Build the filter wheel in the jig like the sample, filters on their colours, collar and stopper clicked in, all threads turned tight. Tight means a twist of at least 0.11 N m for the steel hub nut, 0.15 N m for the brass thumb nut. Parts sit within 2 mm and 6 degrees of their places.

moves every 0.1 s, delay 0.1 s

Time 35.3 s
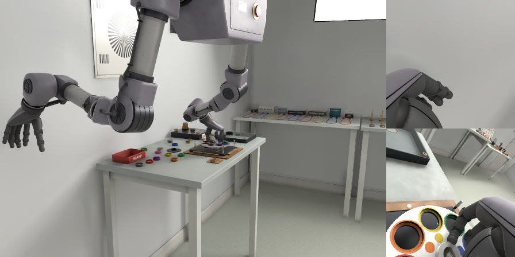C512 R529603657499600499598501520015t516526609i523565610m505545563r488543556l472541551e543528584 L370567498500600500583500444096t515512623i526395624m505394625r484394622l460398603e462534450

hold
R500500500
R500504500
R500507500
R500508500
R500507500
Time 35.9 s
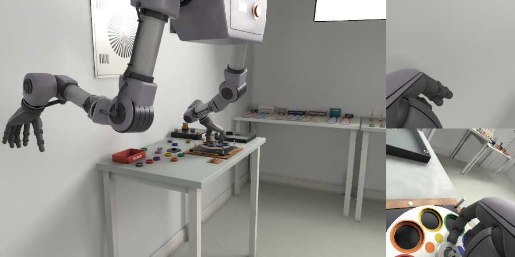C512 R529605656499600499598501520015t516526609i523565610m505545563r488543556l472541551e542527584 L370567498500600500583500444096t515512623i526395624m505394625r484394622l460398603e462534450

R500507500
R500505500
R500503501
hold
hold
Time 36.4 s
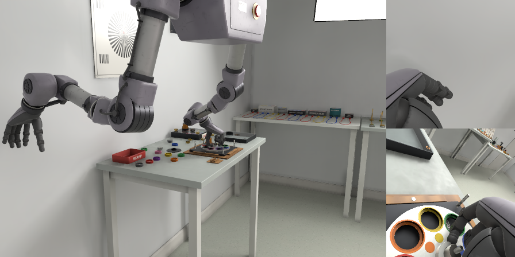C512 R529608657500600499598501520015t516526609i523565610m505545563r488543556l472541551e539527585 L370567498500600500583500444096t515512623i526395624m505394625r484394622l460398603e462534450

hold
Rt501509497i499491496
Rt499500500i500499500
Rt500499500i500501500
hold
Rt501499500i500501500
Rt501498500
Rt501495500i501505500m500500501
Rt500493500i501508499m500499505r500498504l500498504
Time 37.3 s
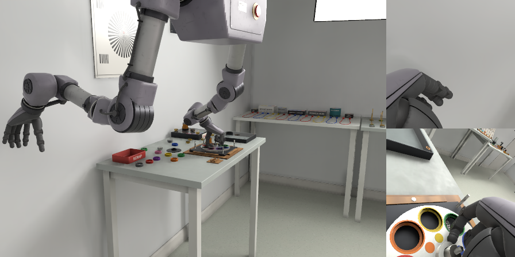C512 R529608657499600500598501520018t515523609i523568610m505545563r488543556l472541551e539527585 L370567498500600500583500444096t515512623i526395624m505394625r484394622l460398603e462534450

Rt500496499i501506499m500498507r500497506l500499504
Rt499500500i500502500m500499508r500497507l500499504
R500495500t500502500r500499506l500499504
R500484500m500500504l500499504
R501477500l500499503
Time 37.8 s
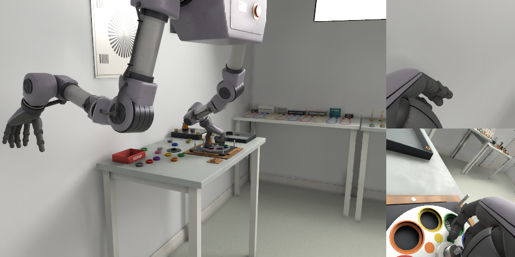C512 R529607657499600499598501520025t515519609i523574610m505544572r489539564l473539556e540527584 L370567498500600500583500444096t515512623i526395624m505394625r484394622l460398603e462534450

R500477500
R500484499
R500492500
hold
hold
